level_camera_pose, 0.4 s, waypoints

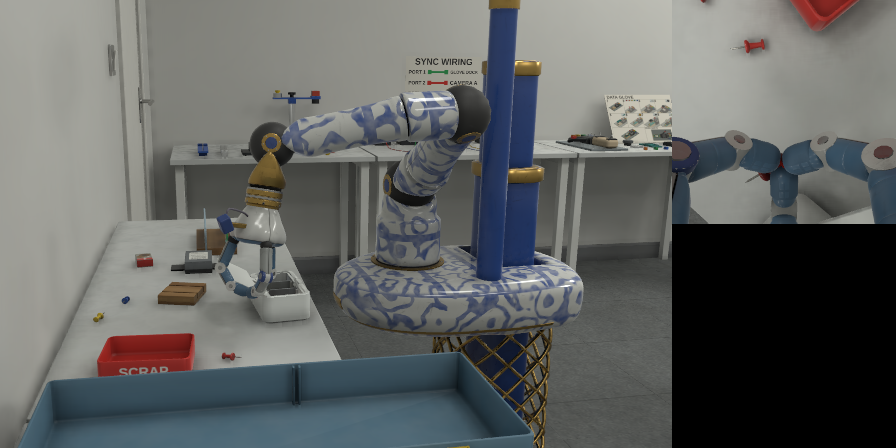R -140 379 1115, -15 97 -21, -49 11 86, 2, tips 0 -12 132, 8 4 132, -7 4 132. Base. Camera 451, 0 22 97, 100 -1 0
R465595529485597479451511586002t500500500i500500500m500500500 B500500500

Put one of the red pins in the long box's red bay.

R471592544483596479471516595000t500505497i493496495m508495495
